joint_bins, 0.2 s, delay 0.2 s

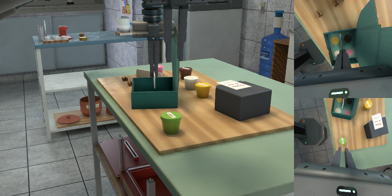R joints 111 44 -95 98 -69 87 -27, 615 -214 226, 4 19 -98, 99 -16 0, 16. L joints 113 20 -116 92 112 -72 142, 633 84 107, 0 0 -100, 98 -19 0, 2. Torso joints 616. Base. Camera 403 -947 377, 18 93 -32, 98 -20 -2

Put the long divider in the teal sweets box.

128 128 128 128 128 128 128 31 122 128 126 129 123 133 130 0 128 128 128 128
